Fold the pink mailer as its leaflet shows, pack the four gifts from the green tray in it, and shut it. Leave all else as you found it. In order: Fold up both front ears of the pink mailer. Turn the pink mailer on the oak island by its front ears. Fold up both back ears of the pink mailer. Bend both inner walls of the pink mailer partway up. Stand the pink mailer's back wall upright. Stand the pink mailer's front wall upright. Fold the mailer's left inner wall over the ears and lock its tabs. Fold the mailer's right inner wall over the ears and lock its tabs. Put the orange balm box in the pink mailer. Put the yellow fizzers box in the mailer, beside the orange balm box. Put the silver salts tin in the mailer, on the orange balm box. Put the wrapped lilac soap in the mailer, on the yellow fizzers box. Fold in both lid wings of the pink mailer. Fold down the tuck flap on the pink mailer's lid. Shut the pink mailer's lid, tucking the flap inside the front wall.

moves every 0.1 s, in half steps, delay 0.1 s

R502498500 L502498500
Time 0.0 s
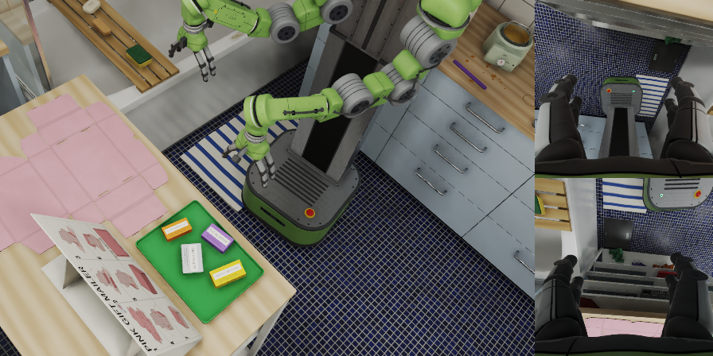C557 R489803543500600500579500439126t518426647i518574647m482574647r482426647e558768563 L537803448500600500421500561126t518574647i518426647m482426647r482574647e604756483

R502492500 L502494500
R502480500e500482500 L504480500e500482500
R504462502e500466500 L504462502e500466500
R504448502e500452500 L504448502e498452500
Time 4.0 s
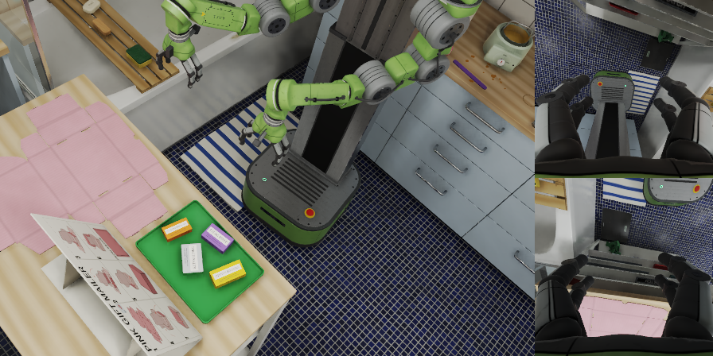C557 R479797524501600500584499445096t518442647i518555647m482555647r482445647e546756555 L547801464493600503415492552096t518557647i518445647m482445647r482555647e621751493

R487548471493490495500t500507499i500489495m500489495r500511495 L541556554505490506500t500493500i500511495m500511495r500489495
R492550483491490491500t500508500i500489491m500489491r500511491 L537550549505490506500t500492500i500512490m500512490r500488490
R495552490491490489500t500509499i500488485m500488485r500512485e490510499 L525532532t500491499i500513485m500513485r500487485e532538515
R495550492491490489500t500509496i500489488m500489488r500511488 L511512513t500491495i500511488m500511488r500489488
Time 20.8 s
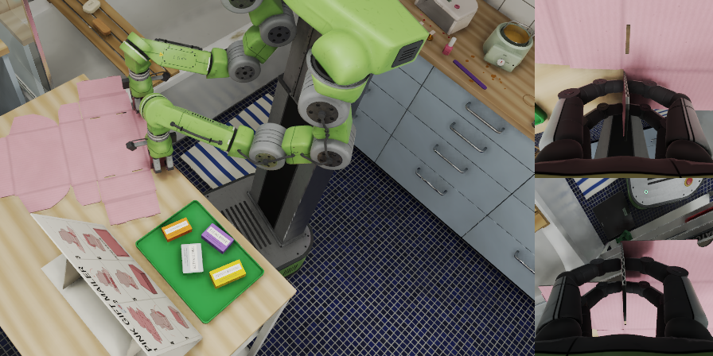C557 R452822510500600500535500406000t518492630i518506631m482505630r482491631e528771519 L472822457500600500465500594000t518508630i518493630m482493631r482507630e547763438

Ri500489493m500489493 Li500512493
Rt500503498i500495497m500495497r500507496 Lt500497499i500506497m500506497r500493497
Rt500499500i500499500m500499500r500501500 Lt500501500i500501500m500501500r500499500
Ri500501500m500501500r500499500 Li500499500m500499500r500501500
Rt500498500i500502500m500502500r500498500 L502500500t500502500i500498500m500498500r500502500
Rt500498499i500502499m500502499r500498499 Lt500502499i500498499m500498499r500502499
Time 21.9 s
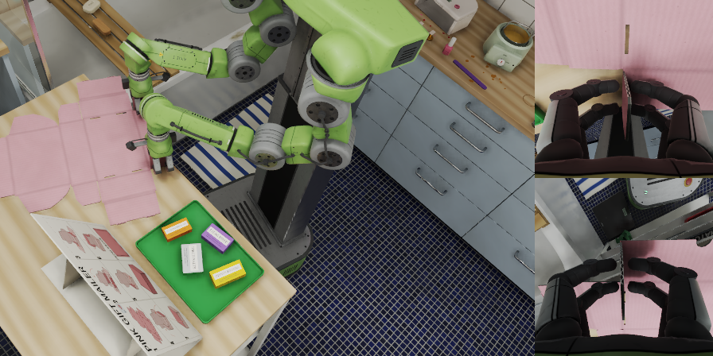C557 R452822510500600500535500406018t518481630i518516631m482515630r482483631e528771519 L472823457500600500465500594018t518518630i518484631m482484631r482516631e547763438

hold
hold
hold
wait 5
R481496494 L481496492
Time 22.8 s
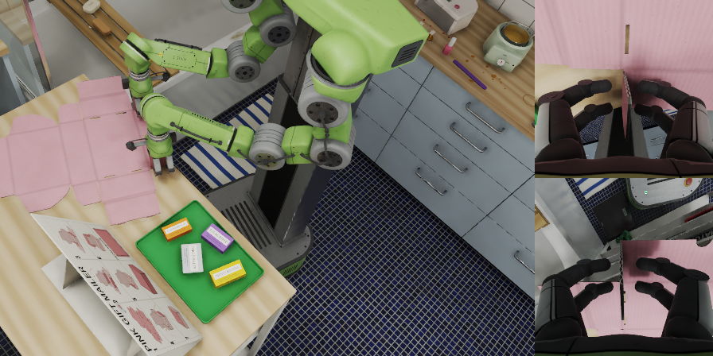C557 R452822510500600500535500406031t518476630i518523631m482523630r482477631e528771519 L472823457500600500465500594031t518524631i518477630m482477631r482523631e547763438

R450492482 L450492480
R423490475 L427490471
R415490474500500498500 L418490465502500500500
R412492482496500498500 L422492455504500502500
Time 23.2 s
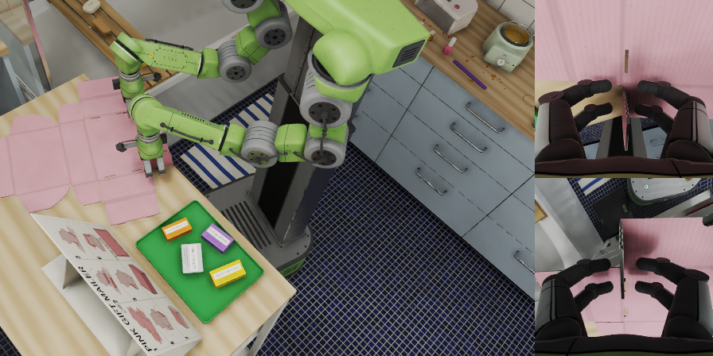C557 R444821507500600500535500406031t518476630i518523631m482523630r482477631e519771518 L464821454500600500465500594031t518524631i518477630m482477631r482523631e539761439

R409492494494500499500 L428492442506500503500
R410492502492500499500 L434494436507500505500
R410492504490500499500 L434494434509500505500
R408494506490500499500 L434494434509500505500
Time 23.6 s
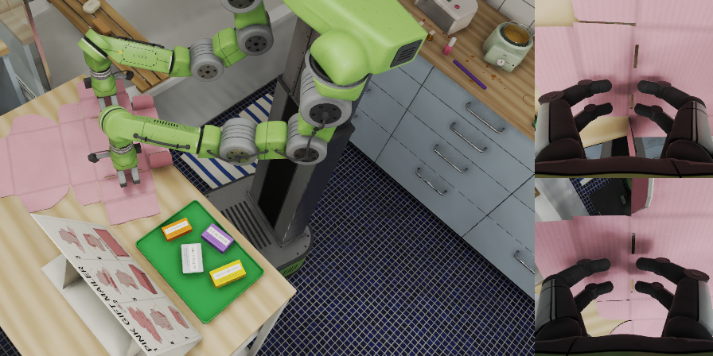C557 R427821504502600497535497406031t518476630i518523631m482523630r482477631e499769516 L449820445500600503465497594031t518524631i518477630m482477631r482523631e525757435

R406496507492502499500 L432494434509500505500
R404494507492502499500 L432496434509500505500
R406494507492500499500 L432496434509500505500
R432494504494500501500 L451494450507500505500
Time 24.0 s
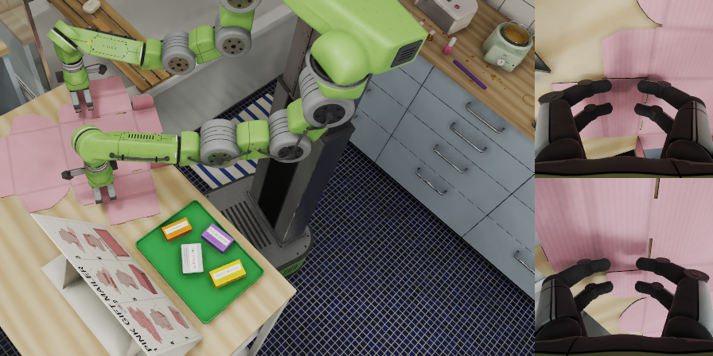C557 R405820506505599490534489407031t518476630i518523631m482523630r482477631e479764516 L433820430497599510465489593031t518524631i518477630m482477631r482523631e512751429

R470496501 L480494476
hold
R506494501 L508496501
hold
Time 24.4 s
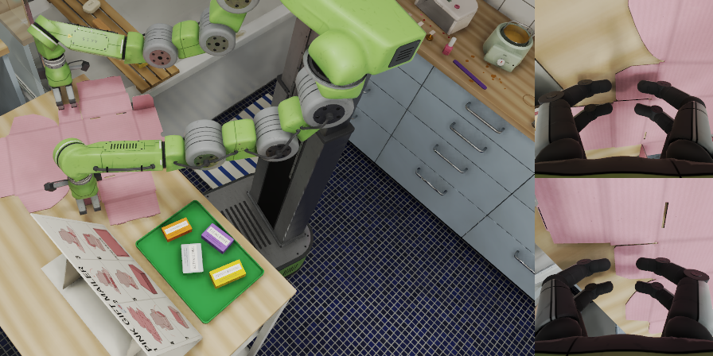C557 R395820506506599487534486407031t518476630i518523631m482523630r482477631e470761516 L426820423496599513466486593031t518524631i518477630m482477631r482523631e506747425

R502514500 L502514500
R502538500 L504538498
R504546498 L504546500
R506536497 L504536502
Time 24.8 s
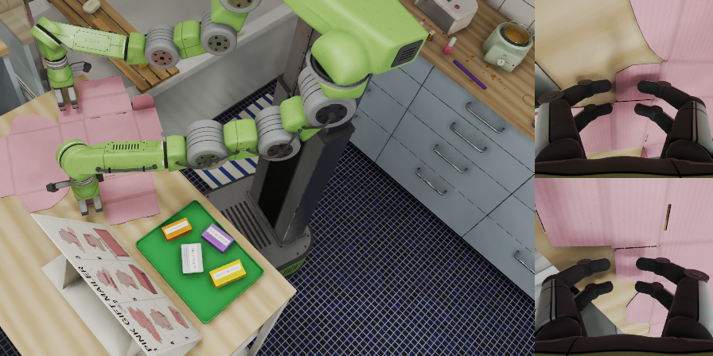C557 R396823506505599487534486407031t518476630i518523631m482523630r482477631e470762517 L427823423495599513466486593031t518524631i518477630m482477631r482523631e505748425

R507518491 L501518510498500500500
R510504483504500504500 L500506518496500498500
R512500481510500503500 L498500520490500497500
R509494485517500507500 L499494512483500493500i500499501
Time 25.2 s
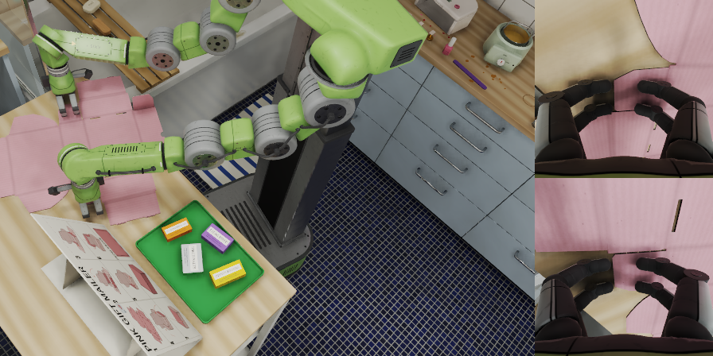C557 R396827505504599489534488407031t518476630i518523631m482523630r482477630e471763516 L426828425496599512466488593031t518524631i518477630m482477630r482523631e504748426

R505488489521500508500 L501488506479500492500
R505484491523500508500 L500484504477500492500
R509468487t500503499r500502499 L499468512i500503499m500503499
R514448477500500500500r500503499 L496446522498500502500
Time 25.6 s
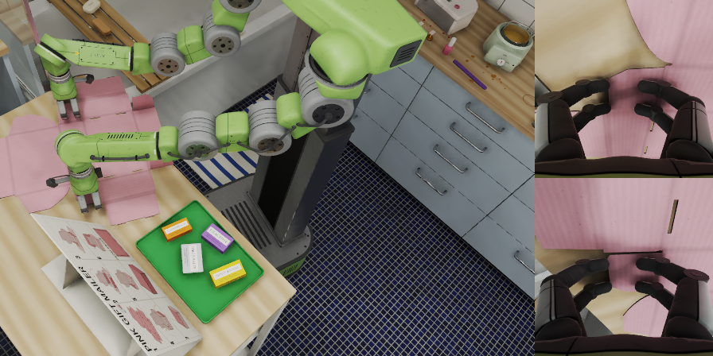C557 R397826503499600502535502406033t518474631i518523631m482523630r482475631e474765512 L426826426501600498465502594034t518524631i518474632m482474632r482523631e500745430

R518438460490500497500t500504498 L492434539509500509500m500505498
R523444446485498493500t500506498r500505498 L487440551513500513500i500507498m500507498
R528462433481498490500t500507498r500506498 L484456564514502517500m500509498
R531482427479500490500t500505499i500499500m500499500r500504499 L478476572516502519500i500509497m500510498
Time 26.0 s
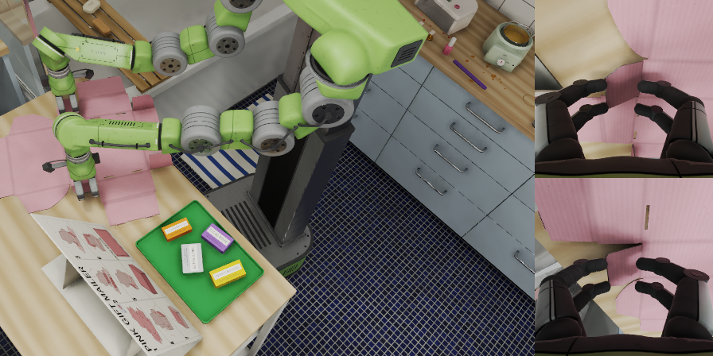C557 R398816499499600500534501406035t518472631i518523631m482523630r482473632e475762511 L424816430498600499465500594037t518524631i518471632m482470632r482523631e502743432

R531506425483500491500i500495498m500496498r500504499 L477502574514500517500i500508498m500509500
R530528429489500493500t500501501i500493497m500493498r500503500 L478526570509500511500i500504499
R527546441493500495500t500500502i500493497m500493498r500502501 L483542558505500508500i500501500m500499505
R519558462t500500502i500497499m500497499 L488550539i500497501m500495505
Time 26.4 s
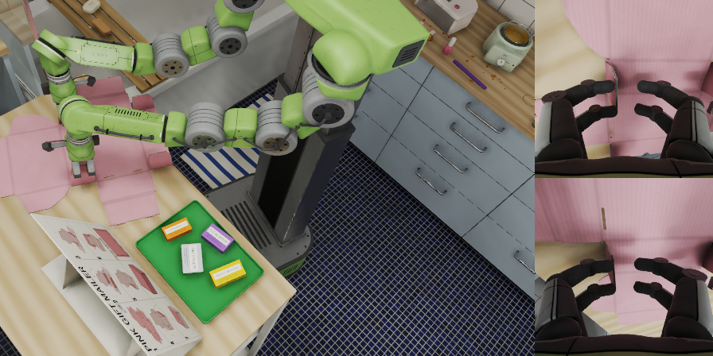C557 R404811485503599490535489407024t518481627i518521630m482521629r482481627e476762508 L419811444486599507467488594027t518524631i518481629m482484625r482523631e504745436

R510552479t500497502i500506503m500506502r500495504 L494550523i500496501m500496503
R509552491i500507503r500493504 L503552508m500496502
R505512506t500496502i500510503m500507502r500492504 L509514493i500497501m500496502
R498450522i500508501m500506501 L514454477m500496501r500503500
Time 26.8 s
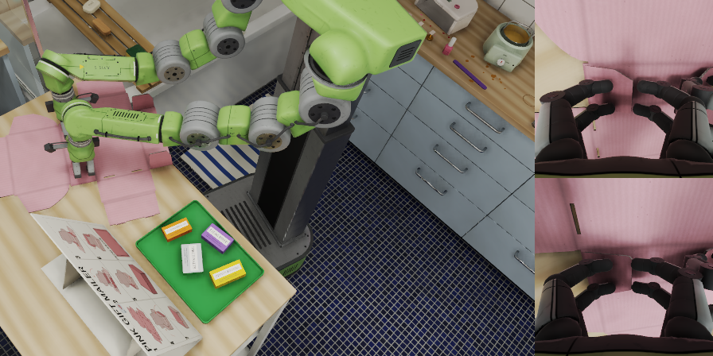C557 R406824478505599487534486407024t518478630i518518630m482520630r482479630e477766507 L416823451484598509467486593029t518523631i518478630m482480631r482521630e502747438

R486406543t500499500m500503501r500496502e492486505 L518412454498500498500r500502500e514480481
R481400558i500501500m500501500r500499500 L525402440501500494500m500499499
R481426576i500499500m500499500r500502499 L540428428503500490500
R487464596r500503498 L554464415503500490500
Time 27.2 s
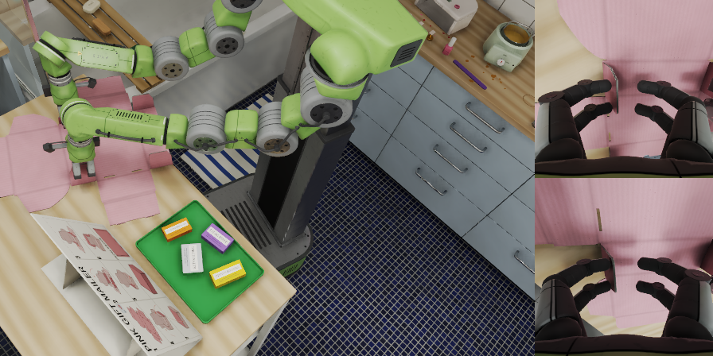C557 R404810486504599487535486407033t518476631i518525631m482525631r482473632e475763509 L419810443485598510467485593031t518524631i518477630m482476632r482524631e506746435

R494492609 L568494407503500490500
R496504615 L572506405503500490500
R502510612 L574512413501500490500
R509518604 L577518425501500492500
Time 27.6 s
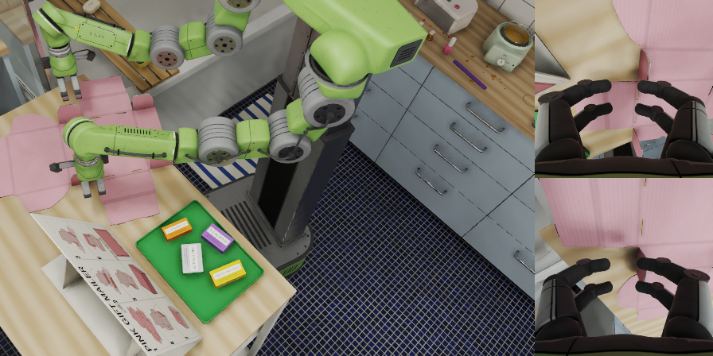C557 R401806504505599487535486407032t518476631i518524631m482524631r482476631e474761517 L429806428490599512466485593031t518524631i518477631m482476631r482524631e514748427

R526526588 L581528444501500494500
R545536572 L585540466
R556544563 L587546484
R560546559 L585548490
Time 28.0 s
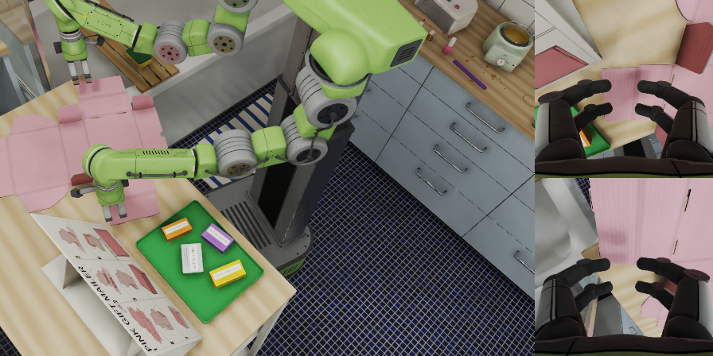C557 R405812526505599487535486407032t518476631i518524631m482524631r482476631e478763524 L447812414495599514466485593031t518524631i518476631m482476631r482524631e526753423

R546536544 L566536492
R524518522
L506504499
hold
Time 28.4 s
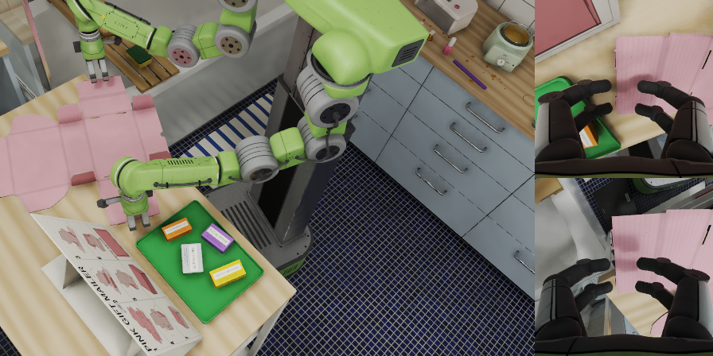C557 R414819535505599487535486407032t518476631i518524631m482524631r482476631e486768526 L460819413495599513466486593031t518524631i518476631m482476631r482524631e537759424

L502500500
hold
hold
R506496499
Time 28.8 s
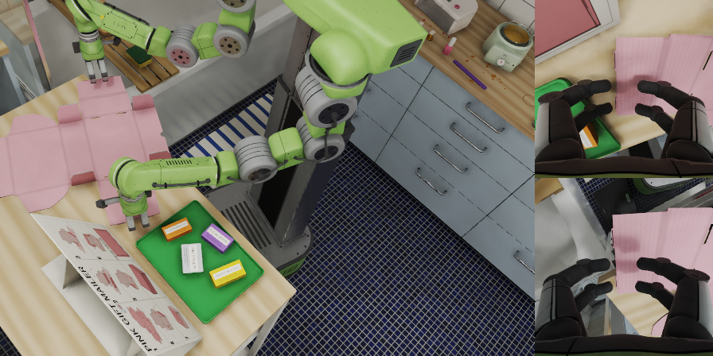C557 R414819535505599487535486407032t518476631i518524631m482524631r482476631e485768526 L459820413495599513466486593031t518524631i518476631m482476631r482524631e537759424

R504496498
hold
hold
hold
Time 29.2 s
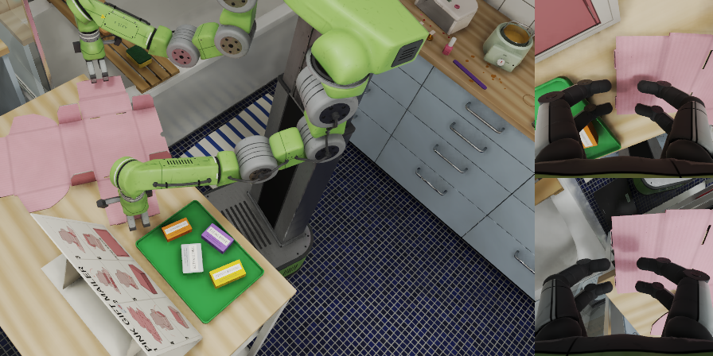C557 R414819535505599487535486407032t518476631i518524631m482524631r482476631e486768526 L459819413495599513466486593031t518524631i518476631m482476631r482524631e537759424

R502522500 L500522500
R502542500 L500542502
R502544498 L500544504
R501528494 L499530506
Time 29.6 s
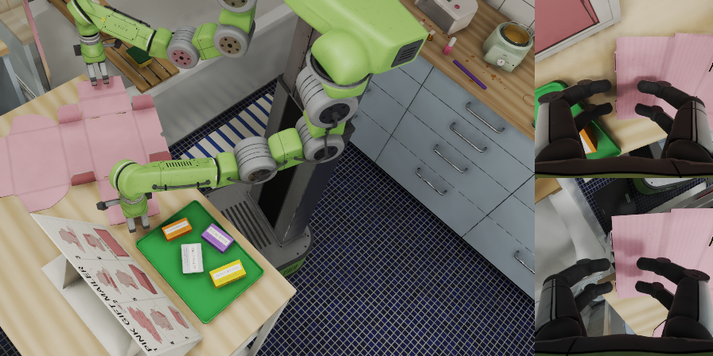C557 R414822535505599487535486407032t518476631i518524631m482524631r482476631e486769526 L459822413495599513466486593031t518524631i518476631m482476631r482524631e537760424

R507514487502500502500 L497516512498500500500
R510502481506500503500 L496504518494500499500
R511492485512500505500 L499498516486500495500
R505488489519500508500t500501500r500501500 L501492510481500494500
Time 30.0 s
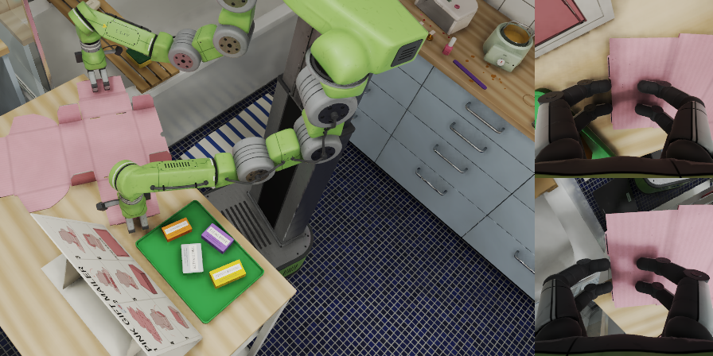C557 R414828533505599488535487407032t518476631i518524631m482524631r482476631e488771524 L458827415496599512466487593031t518524631i518476630m482477630r482524631e536761425

R503486492523500508500 L501488506479500492500i500502500
R505482491521500508500t500504499r500503500 L499480506479500492500i500503499m500503499
R509462483506500503500t500504498r500504499 L495462516492500497500i500504499m500504498
R513444471492500497500t500505498 L493442529508500503500i500505498m500505498
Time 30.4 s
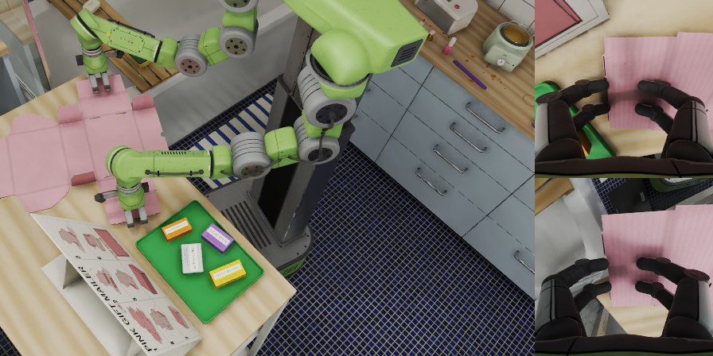C557 R415826532500600502535502406034t518474632i518524631m482524631r482474631e492772521 L458826416501600499465501594034t518524631i518473632m482473632r482524631e533760428

R518438454481500492500t500506497r500506498 L488438543519500508500i500507498m500507497
R525450442475500490500t500507497 L483448556525500508500i500510497m500510497
R530470429473500488500t500508497r500508498 L480466568527500508500i500512496m500512496
R530490429473500488500t500508498 L478486572527502508500i500513497m500514497
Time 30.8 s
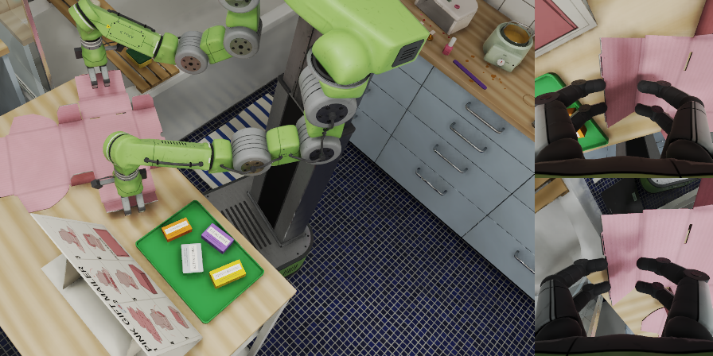C557 R417813525501600495535495406034t518473631i518524631m482524631r482474631e491768521 L455814423497600505465494593039t518524631i518469632m482469632r482524631e533756428

R520506452481500490500 L485504554518502504500i500510499m500511499
R509508485 L496508520
R494500525500500498500t500498502r500497503 L512500477500500498500i500499503m500499503
R483492556508500501500t500496503r500495504 L525492443494498497500i500496504m500496504
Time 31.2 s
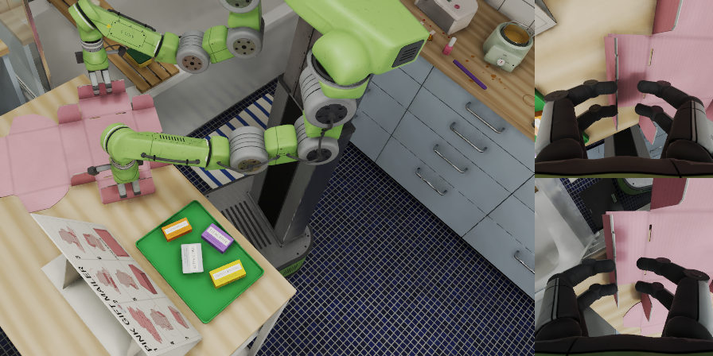C557 R421810515506598483534482408025t518483627i518524631m482524631r482483627e492767520 L451811433494598517466482592023t518524631i518485626m482485626r482524631e531756429

R478484566510500503500t500495504r500493505 L530484431490498497500i500494504m500494504
R480472562512500505500t500496502r500495503 L526474435488500497500i500494503m500494503
R488454543512500505500r500497501 L520456454488500495500i500495501m500495501
R496444524512500505500r500499499 L514446477488500495500
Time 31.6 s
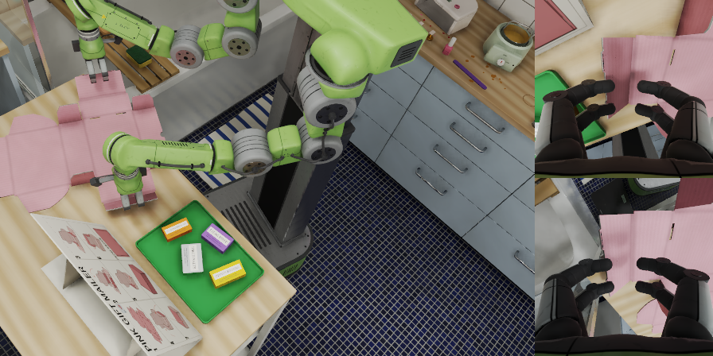C557 R416808527504599489534489407030t518478631i518524631m482524631r482477632e488764523 L456808421496599511465488593028t518524631i518480631m482480631r482524631e534755427

R501458508 L507458491492500497500
R502484502504500502500
hold
hold
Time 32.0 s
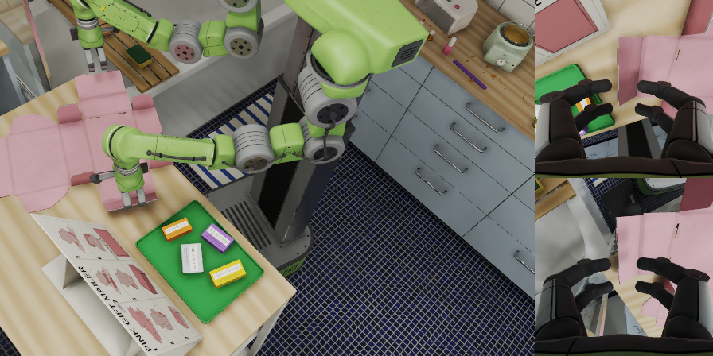C557 R416800531502600495535494406031t518477631i518524631m482524631r482476631e487760523 L457801418498600505465494594031t518524631i518477631m482477631r482524631e534751427

hold
hold
hold
hold
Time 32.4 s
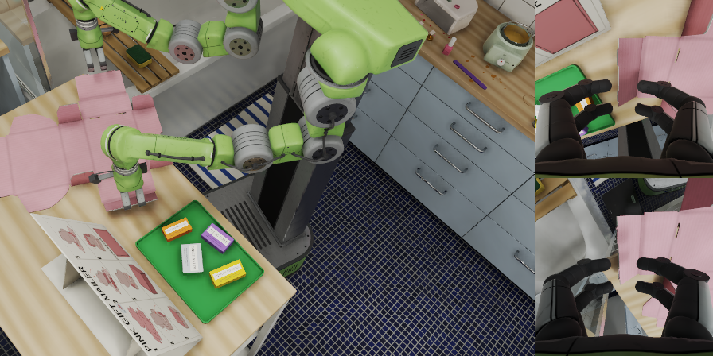C557 R415800531502600495535495406031t518477631i518524631m482524631r482476631e487760523 L457801417498600505465495594031t518524631i518477631m482477631r482524631e534751427

R502500500
hold
hold
hold
Lt500501502i500498502m500498502r500501502
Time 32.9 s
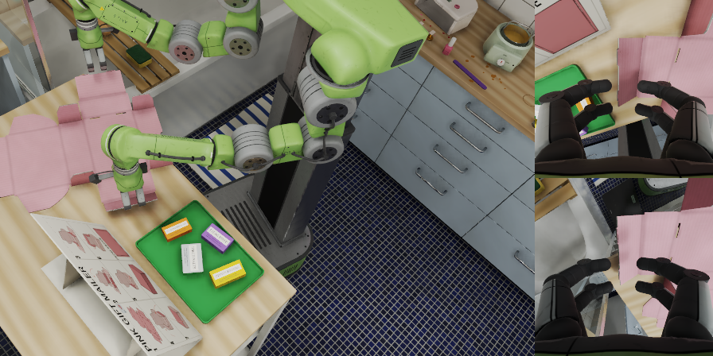C557 R415801531502600495535495406031t518477631i518524631m482524631r482476631e487761523 L457801417498600505465495594031t518524631i518477631m482477631r482524631e533751427

Lt500512510i500487510m500487510r500512510
Lt500528516i500469517m500469517r500530517
Lt500540513i500461514m500461514r500539514
Lt500535506i500466506m500466506r500534507
Lt500523500i500477500m500477500r500523500
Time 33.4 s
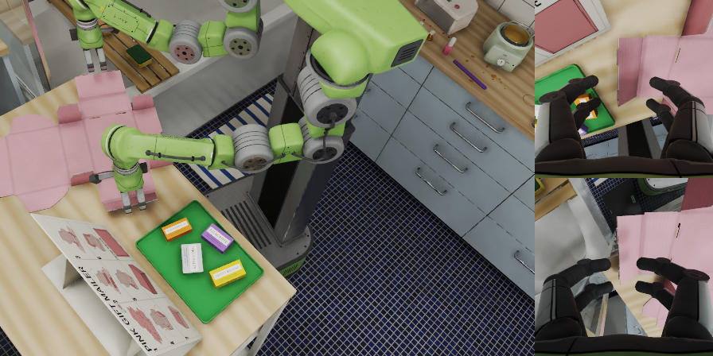C557 R415801531502600495535495406031t518477631i518524631m482524631r482476631e487761523 L457801417498600505465495594085t518550647i518449647m482449647r482551647e534751427

Lt500511499
Li500494499
hold
Rt500498502i500502502m500502502r500498502
Rt500488510i500512510m500512510r500488510
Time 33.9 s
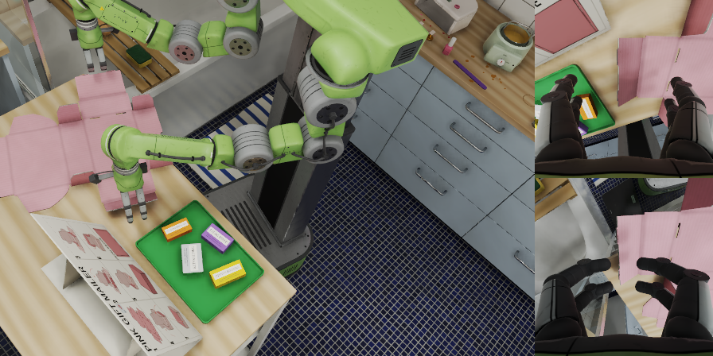C557 R415801531502600495535495406031t518477631i518524631m482524631r482476631e487761523 L457801417498600505465495594126t518574647i518426647m482426647r482574647e534751427

Rt500472516i500530516m500531517r500469517
Rt500460514i500538514m500539514r500461514
Rt500463506i500534506m500534506r500466506
Rt500476500i500524500m500523500r500477500
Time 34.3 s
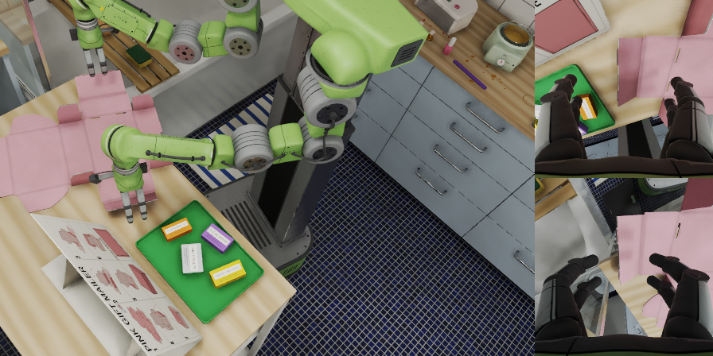C557 R415801531502600495535495406084t519450647i518550647m482551647r482449647e487761523 L457801417498600505465495594126t518574647i518426647m482426647r482574647e534751427

hold
hold
Ri500501500
R493498489t500508500i500494500m500494500r500506500 L501502516t500494500i500506500m500505500r500495500
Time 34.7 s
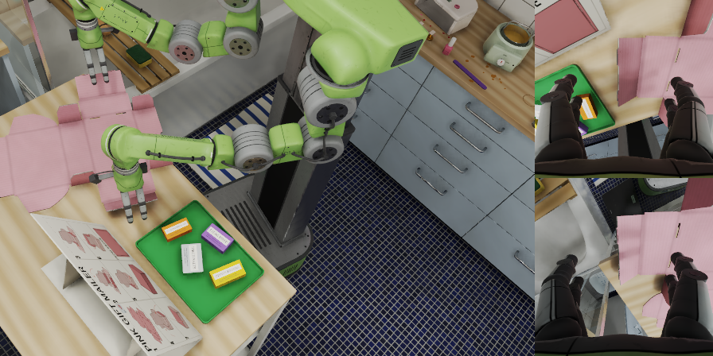C557 R415801531502600495535495406126t519427647i518574647m482573647r482427647e487761523 L457801417498600505465495594126t518574647i518426647m482426647r482574647e534751427

R475498470t500513500i500488500m500488500r500512500 L500506544t500489500i500511500m500511500r500489500
R462498453i500489500 L500510568t500489500i500511500m500511500r500489500
R459498448t500508499i500490499m500490499r500510499 L499512576t500491499i500510499m500510499r500490499
R467498447t500505499i500490499m500490499r500510499 L497512575t500494499i500511499m500510499r500490499
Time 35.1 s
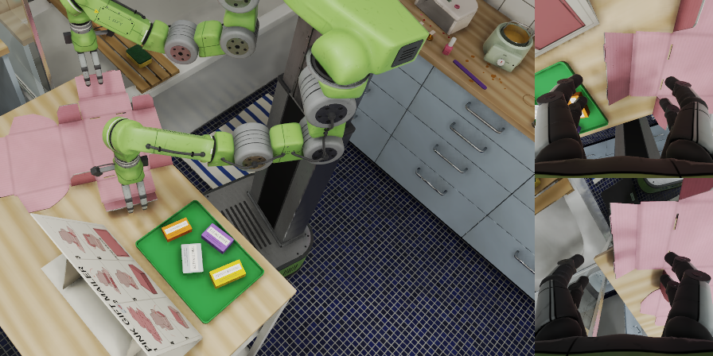C557 R411801526502600496535495406110t519438647i518564647m482563647r482437647e483760521 L457802425498600505465495594112t518564647i518436647m482436647r482564647e534752429

R481498447500500502500t500504500i500489500m500489500r500511500 L493512573500500500500t500494500i500511500m500510500r500489500
R491498445502500502500t500505500i500488500m500488500r500512500 L492516571498500500500t500495500i500512500m500511500r500488500
R497498444502500502500t500507500i500488500m500487500r500512500 L490516569t500493500i500513500m500512500r500488500
R497498444502500502500t500508500i500488500m500488500r500512500 L488516567498500500500t500493500i500512500m500511500r500488500
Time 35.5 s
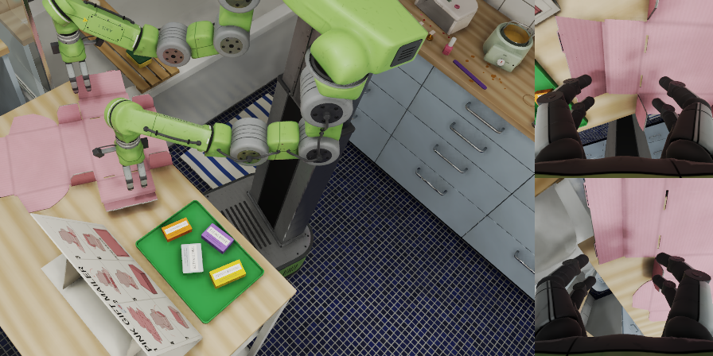C557 R405801516502600496535496406094t519443647i518553647m482553647r482447647e478760518 L455804439499600504465496594094t518557647i518447647m482446647r482553647e532754434

R497500444502500502500t500508500i500488500m500488500r500512500 L486516568498500498500t500492500i500505500m500510500r500495500
R497500444502500502500t500508500i500488500m500488500r500512500 L486516568t500492500i500505500m500505500r500495500
R497500444502500502500t500509500i500488500m500488500r500512500 L488516569498500500500t500491500m500503500r500497500
R497500444502500502500t500509500i500489500m500489500r500511500 L488516567t500501500i500505500m500504499r500495500
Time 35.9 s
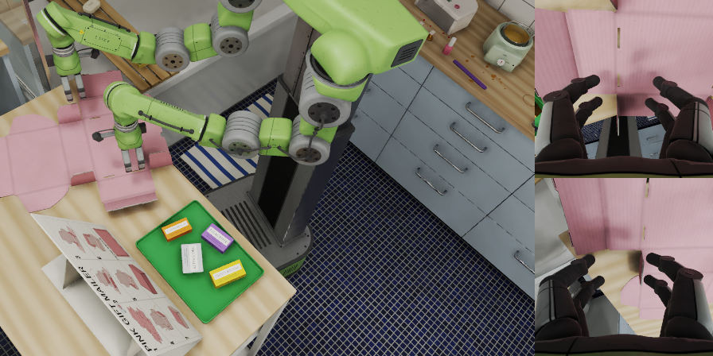C557 R404801503501600498535498406068t519454647i518537647m482537647r482463647e477761513 L452809455500600502465498594072t518547647i518458647m482459647r482542647e528754440

R497498442502500502500t500511500i500495500m500495500r500505500 L488516569498500500500t500489499i500521496m500521496r500479496
R500498456t500512500i500495500m500496500r500504500 L491512553t500496500i500500501m500501500r500499500
R502498478t500511500 L497506528t500489499i500509499m500509499r500490499
Rt500506499i500487497m500487497r500513497 Lt500501501i500489502m500489502r500510502
